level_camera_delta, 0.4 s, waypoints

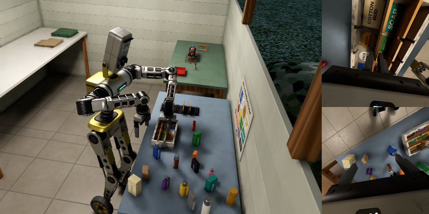R -65 915 1171, 0 100 0, 41 0 91, 110. L 97 1135 1463, 0 100 0, -99 0 16, 14. Base. Camera 1189, 2 54 84, 100 -5 0

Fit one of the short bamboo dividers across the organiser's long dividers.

R500500500 L499498501500500500499 B500500500
